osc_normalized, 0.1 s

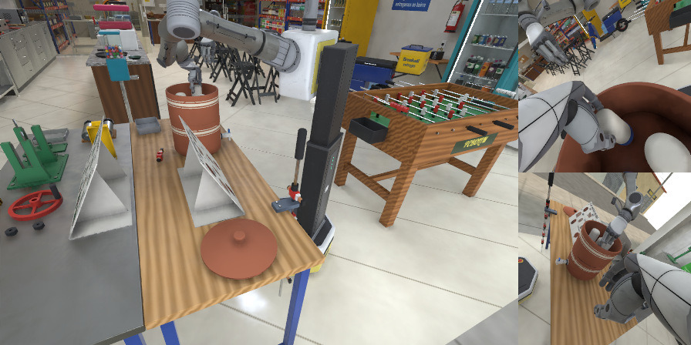R 645 18 1189, 0 0 -100, -27 96 0, 36, tips 14 25 134, 25 77 136, 6 77 136, -11 43 71. L 505 286 1106, -1 0 -100, -31 95 0, 28, tips 14 -20 134, 16 -81 135, 7 -49 68, -11 -46 60. Base. Camera -479 1245 1481, 44 -72 -54, -84 -54 4

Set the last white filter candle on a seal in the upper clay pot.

[0.000, 0.000, 0.000, 0.000, 0.000, 0.000, 0.30, 0.000, 0.000, 0.000, 0.000, 0.000, 0.000, 0.000, 0.000, 0.000, 0.000, 0.000, 0.000, -0.002, 0.001, -0.019, 0.000, 0.000, 0.000, 0.75, 0.000, 0.000, 0.000, 0.000, 0.000, 0.000, 0.000, 0.000, 0.000, 0.000, 0.000, 0.000, 0.000, 0.000, 0.000]
